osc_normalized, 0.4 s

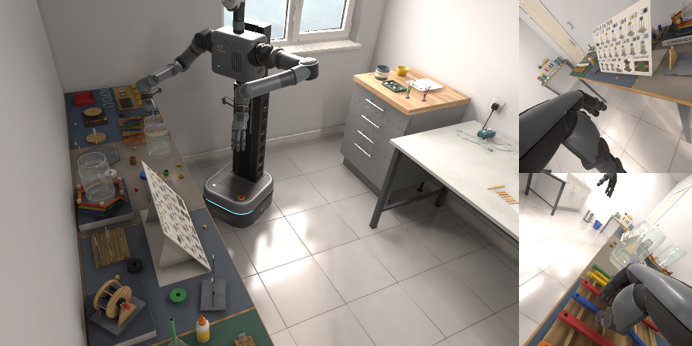R 459 -295 45, 8 12 -99, 55 82 15, 17, tips 17 30 124, 25 64 125, 6 64 125, -13 40 67. L 544 340 204, 0 1 -100, -87 -50 0, 96, tips 17 13 122, 29 -106 123, 6 -107 125, -18 -107 121. Base. Camera 1763 1170 1143, -69 -39 -61, -53 85 6

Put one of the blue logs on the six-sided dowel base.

[-0.003, 0.004, -0.043, -0.004, -0.013, 0.014, 0.63, 0.000, 0.000, 0.000, 0.000, 0.000, 0.000, 0.000, 0.000, 0.000, 0.000, 0.000, 0.000, 0.000, 0.000, 0.000, 0.000, 0.000, 0.000, -1.00, 0.000, 0.000, 0.000, 0.000, 0.000, 0.000, 0.000, 0.000, 0.000, 0.000, 0.000, 0.000, 0.000, 0.000, 0.000]
